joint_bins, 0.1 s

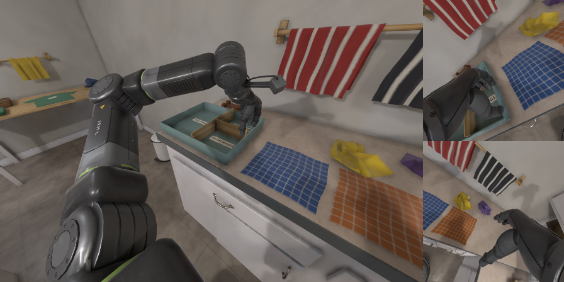R joints -21 147 74 63 111 -102 28, 417 -253 488, 0 0 -100, 100 0 0, 96, tips 15 -12 123, 21 106 124, 4 106 125, -13 107 122, -28 104 102. L joints 130 63 -100 117 84 -83 59, 442 264 187, 0 0 -100, -100 -9 0, 55, tips 15 -12 125, 21 -81 125, 4 -82 125, -12 -83 121, -27 -84 110. Torso joints 295. Base. Head 45 35. Camera 72 59 435, 56 58 -60, 71 -71 -3

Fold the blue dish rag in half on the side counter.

128 128 128 128 128 128 128 255 128 128 128 128 128 128 128 128 128 128 128 128 128 128 128 128 128 128 128 128 128 128 147 128 128 128 128 128 128 128 128 128 128 128 128 128 128 128 128 130 116 132 128 128
